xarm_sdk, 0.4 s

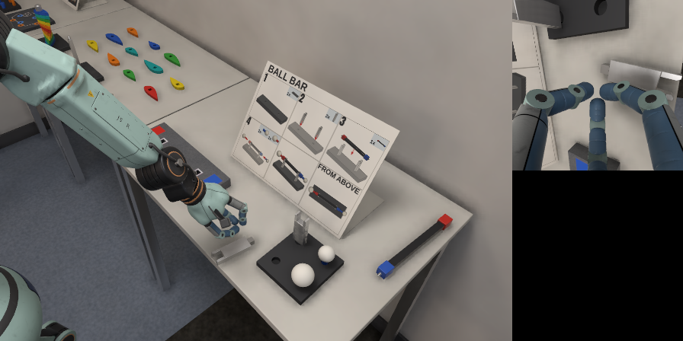R 382 -418 78, 37 -41 -84, -45 71 -54, 8, tips 0 -13 146, 10 6 145, -10 6 145. Base. Camera -116 -734 820, 63 34 -70, 47 -88 0
arm.set_servo_cartesian([382.2, -418.2, 78.2, -147.0, 4.7, -144.9])
arm.set_gripper_position(48)
arm.move_thumb(0.0, -13.5, 146.0)
arm.move_index(10.0, 5.5, 144.7)
arm.move_middle(-9.7, 5.5, 145.1)
base.move(0.0, 0.0, 0.0)

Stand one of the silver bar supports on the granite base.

arm.set_servo_cartesian([373.8, -418.0, 75.7, -144.1, 4.6, -135.3])
arm.set_gripper_position(302)
arm.move_thumb(0.0, -32.9, 147.1)
arm.move_index(29.5, 16.7, 146.8)
arm.move_middle(-29.3, 16.7, 147.2)
